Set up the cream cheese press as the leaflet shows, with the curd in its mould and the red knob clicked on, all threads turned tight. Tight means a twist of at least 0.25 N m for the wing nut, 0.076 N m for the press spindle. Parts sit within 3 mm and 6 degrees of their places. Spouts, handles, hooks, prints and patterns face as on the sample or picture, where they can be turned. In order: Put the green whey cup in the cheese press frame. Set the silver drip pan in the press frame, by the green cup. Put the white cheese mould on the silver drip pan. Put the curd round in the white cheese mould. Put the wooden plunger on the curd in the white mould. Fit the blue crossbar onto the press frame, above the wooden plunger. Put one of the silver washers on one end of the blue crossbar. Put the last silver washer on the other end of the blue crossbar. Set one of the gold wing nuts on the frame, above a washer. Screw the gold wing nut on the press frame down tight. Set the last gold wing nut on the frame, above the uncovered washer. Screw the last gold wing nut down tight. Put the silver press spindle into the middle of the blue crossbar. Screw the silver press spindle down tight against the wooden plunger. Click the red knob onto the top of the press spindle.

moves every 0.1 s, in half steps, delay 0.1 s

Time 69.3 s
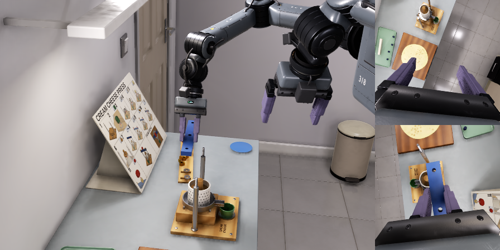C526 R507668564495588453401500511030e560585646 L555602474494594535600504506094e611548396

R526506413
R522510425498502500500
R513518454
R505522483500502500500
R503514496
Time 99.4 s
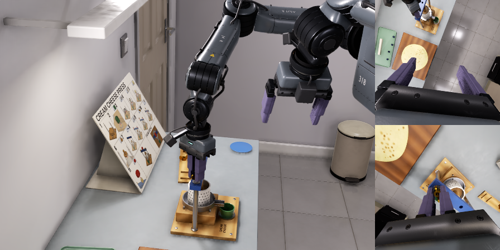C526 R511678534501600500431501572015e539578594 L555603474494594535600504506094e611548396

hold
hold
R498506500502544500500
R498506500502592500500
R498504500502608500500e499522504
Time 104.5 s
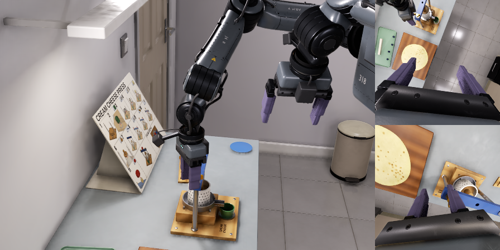C526 R506676526501600500457500590044e540569583 L555602474494594535600504506094e611548396

R537500540500478500500
R547500533500478500500
R551500522500478498500
R548500507500476498500
R540502495500476500500
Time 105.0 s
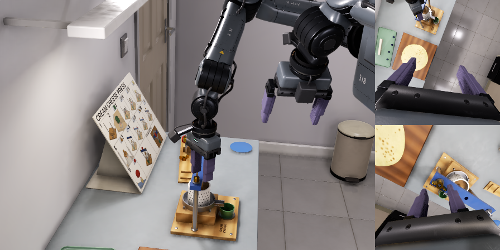C526 R517676535501600500439500579044e540565593 L555602474494594535600504506094e611548396

R529502485500478500500e505486487
R515500472500478500500e503490472
R503500462500476498500
R486498457500476498500
R473500460498478500500
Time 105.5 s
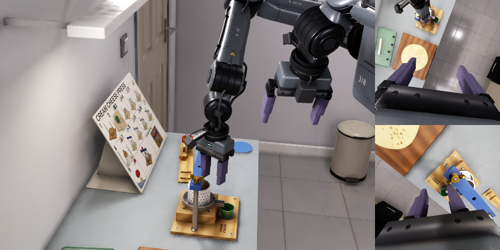C526 R522676528501600501423500563044e541564585 L555602474494594535600504506094e611548396

R467500471498478500500
R464502487500476500500e500510480
R465500500500476502500e496518499
R473500513500478502500e495516515
R482500533500478500500
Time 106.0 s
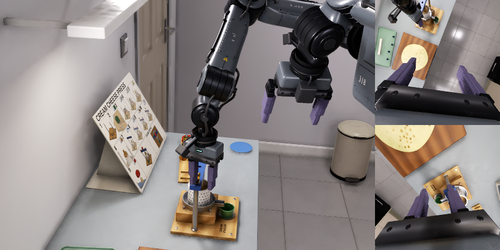C526 R513676524501600500411501545044e540567581 L555602474494594535600504506094e611548396

R492500545500478500500
R504500556500478500500e498500553
R514500557500476500500e499504561
R523502549500476500500
R530500536500478500500
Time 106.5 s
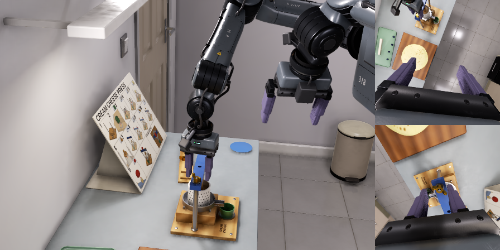C526 R513676537501600500403501524044e540566595 L555602474494594535600504506094e611548396

R533500520500478500500
R531500506500478500500
R531502487500476498500
R526502472500476498500
R516500458500478500500
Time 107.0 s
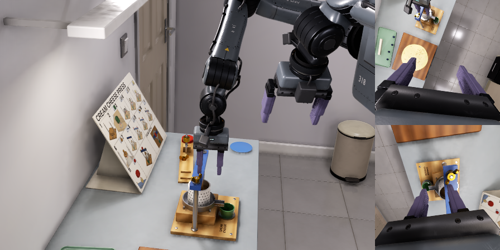C526 R522676539501600500400501502044e541564595 L555603474494594535600504506094e611548396

R505500454500478500500
R494500456500476500500
R482500464500476500500
R473500479498478500500
R469500494498478500500
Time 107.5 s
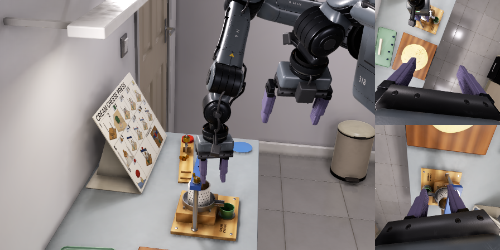C526 R520677528501600500402501480044e541564585 L555603474494594535600504506094e611548396

R465500512500476500500e498508510
R464500528500476500500e496514520
R468500543500478502500e497512538
R474500552500478502500e498510544
R488500555500478500500e501506551
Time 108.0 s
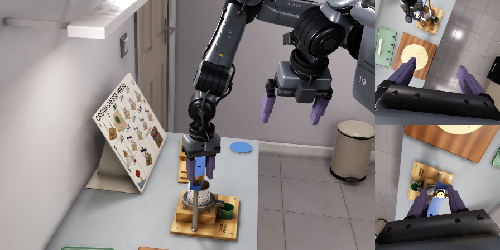C526 R512677535501600500409501459044e540567592 L555602474494594535600504506094e611548396

R501500549500478500500e501510547
R513502537500478500500
R520502524500476500500
R528500511502476500500
R537500497500478500500
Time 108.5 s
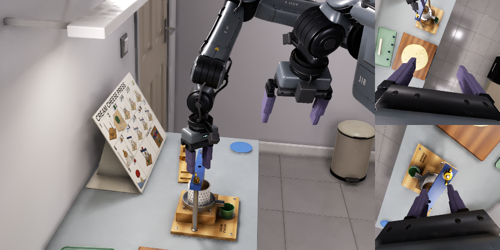C526 R514677545501600500420500440044e541566601 L555602474494594535600504506094e611548396

R539500479500478500500
R535500468500476498500
R523500462500476498500
R509500461500478500500
R492500466500478500500
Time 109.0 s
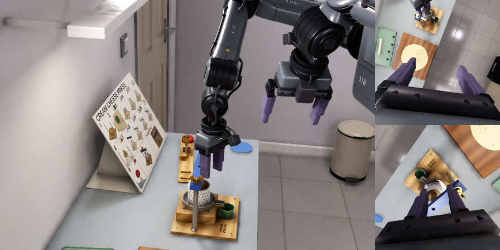C526 R522677538501600500435501424044e540565595 L555603474494594535600504506094e611548396

R484500475500478500500
R486500487498486500500
hold
R500500500500500500500
hold
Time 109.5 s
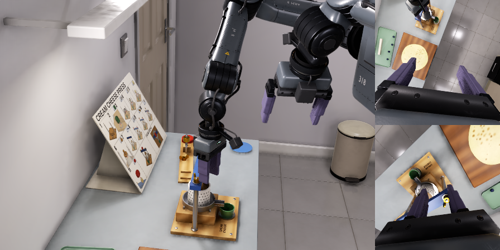C526 R519677533501600500445500417044e540565592 L555602474494594535600504506094e611548396

R496500499500498500500
R480500500500490500500
R461500503500482500500
R454500518500478500500
R463500526500480502500
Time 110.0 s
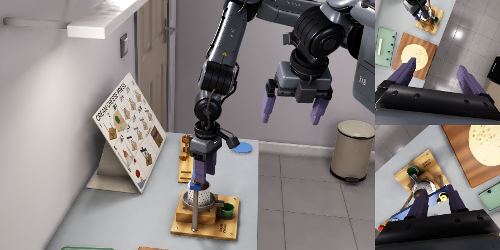C526 R514677534502600500453501412044e540565590 L555602474494594535600504506094e611548396

R474502509502488502500
R478504496
R485510493
R503516493
hold
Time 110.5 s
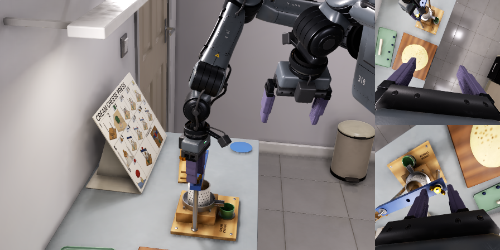C526 R510679534501600500461501408044e540567587 L555602474494594535600504506094e611548396

hold
R498500500
hold
R500502500500508500500
R502500500500544500500
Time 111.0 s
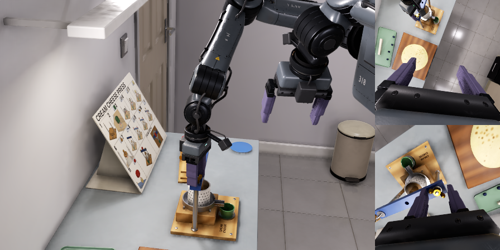C526 R510679534501600501460501409044e540567587 L555602474494594535600504506094e611548396

R502500500500584500500
R500500500500602500500
R500500500500604500500
R500500500502604500500
R500500500502604500500
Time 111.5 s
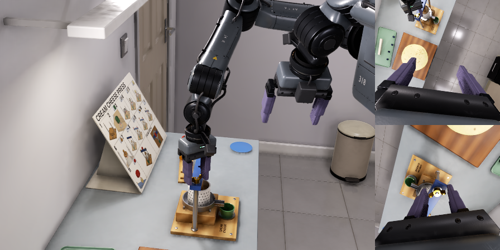C526 R511679534501600500406501467044e539574592 L555602474494594535600504506094e611548396

R500500500500606500500
R500500502500606500463
R500500500502604500500
R500500500502598500500e499516504
R500500500500562500500
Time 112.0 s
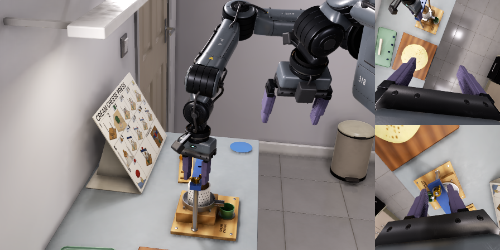C526 R511679534501600500420501560042e538581595 L555602474494594535600504506094e611548396

R500500500500528500500
R500500500500546500500e500500498 Le502500500
R498500500500580500500e500500500 Le502500500
R498500500502598500500e498498498
R500500500502604500500e498500500
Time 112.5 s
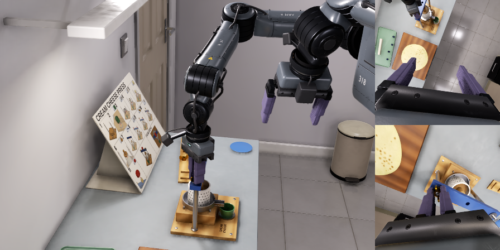C526 R511679534501600500467501594015e538582595 L555603474494594535600504506094e611548396

R500500500500604500500e500500500 Le500500500
R500500500500604500500e500502502 Le500500500
R500502500500606500500e500498502
R500502500500602500500e500498502
R500502500500566500500
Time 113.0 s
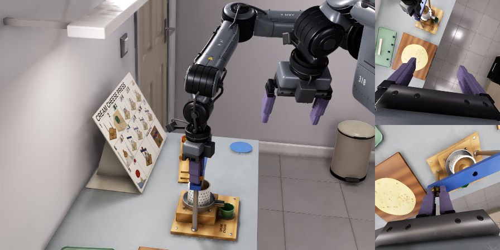C526 R511679534501600500556499583015e538581595 L555603474494594535600504506094e611548396

R500502500500530500500
hold
hold
R500502500500512500530
hold
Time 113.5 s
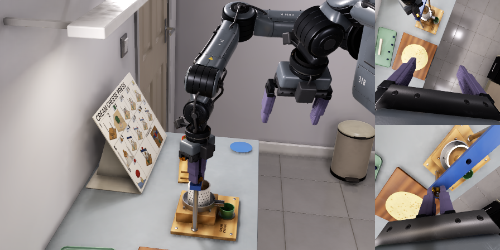C526 R511679534501600500569499572015e538581595 L555602474494594535600504506094e611548396

hold
hold
hold
hold
hold
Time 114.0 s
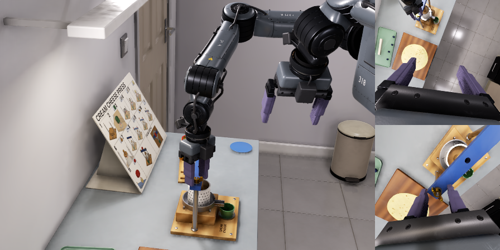C526 R511680534501600500572499569045e538582595 L555602474494594535600504506094e611548396

hold
R500484500
R499470504500498500500
R496456524500492500497e504458521
R497450550500484500500e510442545
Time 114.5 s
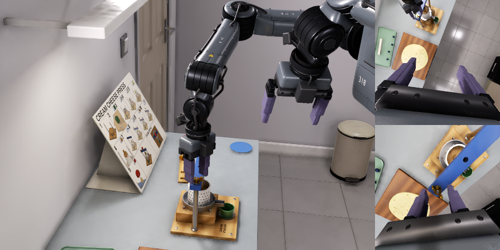C526 R511675535501600500572499570045e539577597 L555602474494594535600504506094e611548396

R494456576500478500500e515452564
R493466592500476500500e520468579
R492470598500476500496e525474584
R493476601500474500494e530478581
R493482602500474500500e531482573
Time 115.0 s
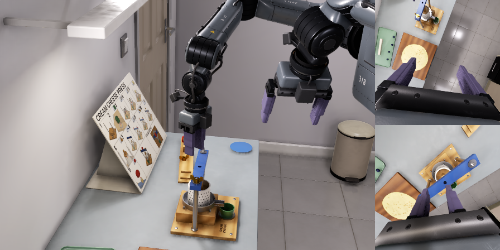C526 R509665558500600500556500583036e545567618 L555602474494594535600504506094e611548396

R493486602500474498500
R491490602500474500500
R491494602500474500495
R493500602500474500500
R491504602500474500500e537498552
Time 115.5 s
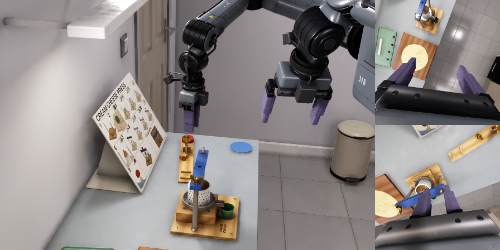C526 R507662586501600500533500594031e555566637 L555602474494594535600504506094e611548396

R491518600500472500500e534500545
R493532594500472500497e529512540
R494550588500472500500e524534537
R493562580502472500500e517544530
R495574570502472502500e512552523
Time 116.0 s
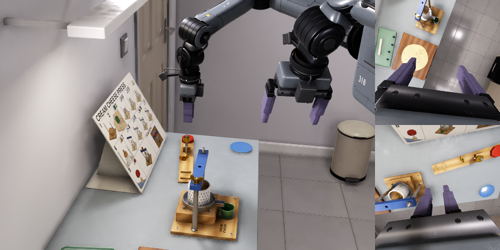C526 R504671612501600499507501600028e562572647 L555603474494594535600504506094e611548396

R495580560500474502500e509554518
R497584558500474500500e502548509
R495584558500474500500e500550502
R496584556500474500500
R496578554500476502500
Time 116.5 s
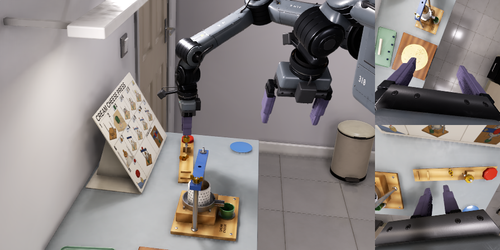C526 R503693629501600499482501598028e562586649 L555603474494594535600504506094e611549396

R495574546500478502500
R497570540500482502500
R498554524500488502500e496540491
R499536508500492500500
R500518502
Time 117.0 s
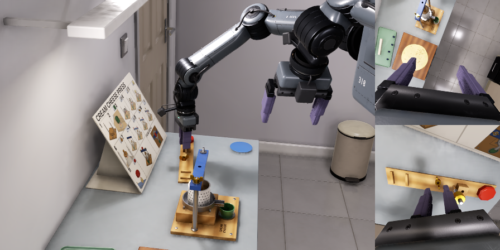C526 R503711639500600499466501594028e560595645 L555602474494594535600504506094e611548396

hold
R500500500
hold
hold
hold
R500508500
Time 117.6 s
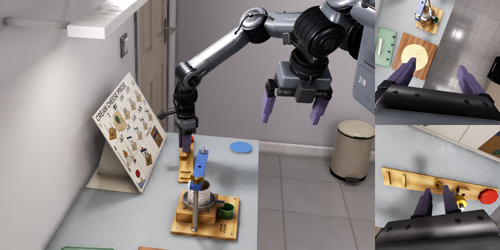C526 R502712639501600499465501594028e560596645 L555602474494594535600504506094e611548396

R500518500502500500500
R500526500
R498528500502502500500
R498528500
R500526500
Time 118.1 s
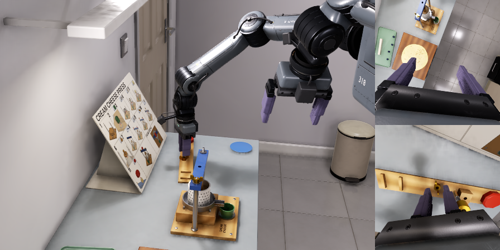C526 R502718639501600500466500594028e558600642 L555602474494594535600504506094e611548396

R500520500
R500516500
R500510500
R500504500
hold
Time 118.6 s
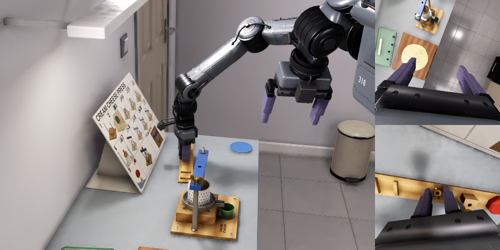C526 R502723639501600500466500594028e558603640 L555602474494594535600504506094e611548396

R500500500500500500479
hold
hold
hold
hold
hold
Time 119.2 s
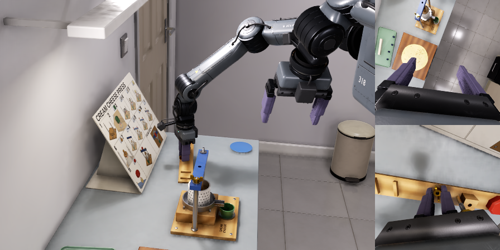C526 R502723639501600500466500594016e558603640 L555602474494594535600504506094e611548396

hold
hold
R500486500
R500470498500498500500
R502448488500492500500
R505430472500486500500
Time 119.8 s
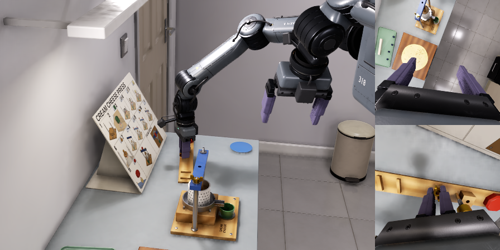C526 R503716638500600501463500593015e559598643 L555602474494594535600504506094e611548396

R509420461500480500500
R511418453500476500500
R512418445500476498500
R513422441500476498500
R516428436498474500500
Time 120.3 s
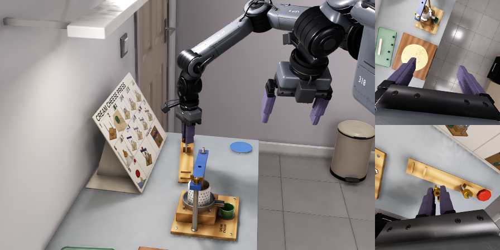C526 R505694624500600501444499583015e563586649 L555602474494594535600504506094e611548396

R517434430498474500500e496464497 Le500500498
R519444422500474498500
R518452414500474498500
R521460410500476500500
R522464413500476500500
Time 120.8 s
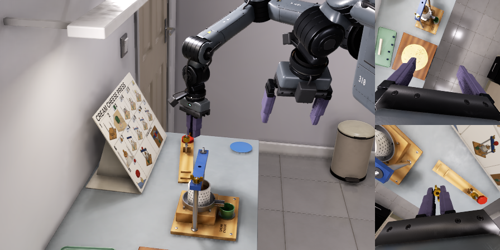C526 R511679602500600501426499567015e560578646 L555603474494594535600504506094e611548396

R520466412500476498500
R520470412498476498500
R520476416498476500500e473480460
R518484428500478500500
R510500455500486500500
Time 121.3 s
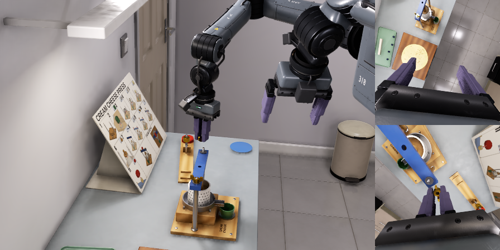C526 R516672580500600501413500549015e553574636 L555602474494594535600504506094e611548396

R506516481498492500500
R503516496
hold
hold
hold
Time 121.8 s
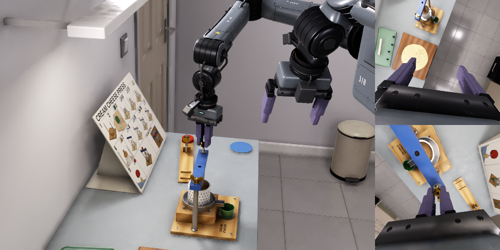C526 R517674577500600500411500546015e552575635 L555602474494594535600504506094e611548396

hold
R500502500502500500500
R500506500504500499500
R500508500
R500508500
R500508502
R500510502
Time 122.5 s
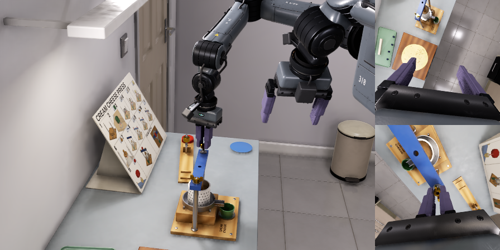C526 R517676577501600502411500546015e551576633 L555602474494594535600504506094e611548396

R500512500
R500512500
hold
hold
R498504500500538502500
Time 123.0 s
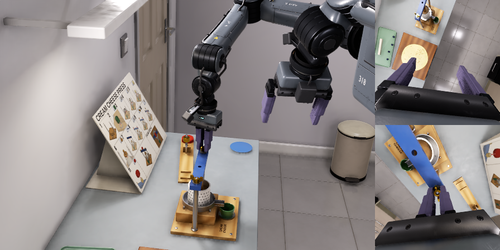C526 R517678577501600502411500546015e551577633 L555602474494594535600504506094e611548396

R498504500500576502500
R498504500500590502500
R498504500500592502500e502512502
R498504500502592502500
R498504502502590502500
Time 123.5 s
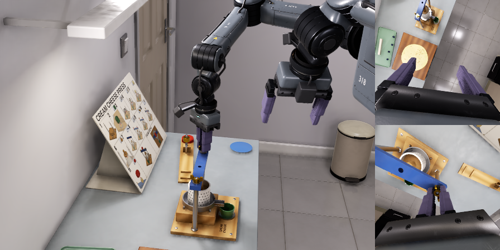C526 R517678577501600501462500592015e551580634 L555603474494594535600504506094e611548396

R498504502501590504500
R498504502501592504500
R498504502502592502500e500508502
R498504502502584500529e497490495 Le500500500
R498504502502552502500
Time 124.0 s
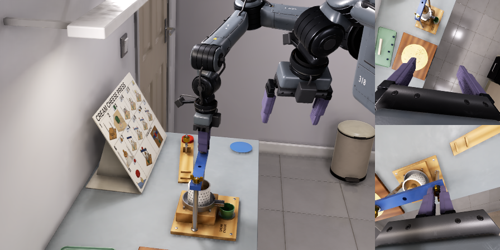C526 R517678577501600501543499590015e551582635 L555603474494594535600504506094e611548396

R498504502502520502500
hold
hold
R500500500
hold
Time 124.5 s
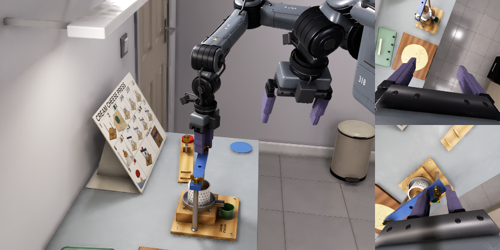C526 R517679577500600501557499582044e551582634 L555602474494594535600504506094e611548396

hold
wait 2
R500488500e500484500
R501478496e499472496
R505484487e494474487
R513496476500498498500e490488480
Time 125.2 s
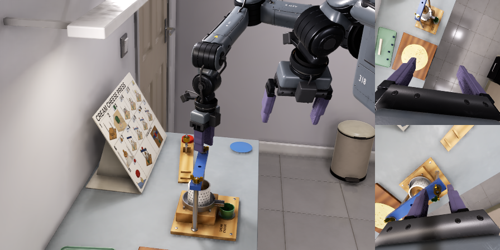C526 R517676577500600501557499582044e551577633 L555603474494594535600504506094e611548396

R517500464e488496479
R514500458500498500500
R501500460500498500500
R484500468500498500500
R467500480
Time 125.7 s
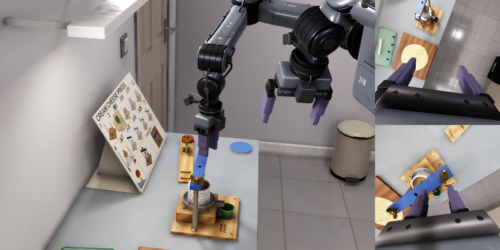C526 R519676567500600502555498583044e547577626 L555602474494594535600504506094e611548396

R457500492500498500500
R451500513
R452500528500498500500
R464500538
R480502543500498502500
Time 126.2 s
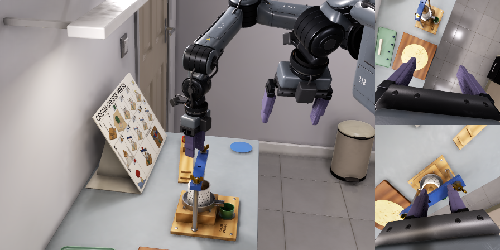C526 R507676569501600502554498584044e546577624 L555602474494594535600504506094e611548396

R499502540500498502500
R516500534500498500500
R531500520500496500500e515492527
R543500508
R551500489
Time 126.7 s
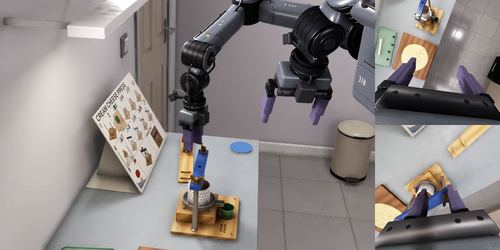C526 R511676577500600501552499585044e550577632 L555602474494594535600504506094e611548396

R551500475500498498500
R540502463
R522502457500498500500
R502500458
R486500465500498500500
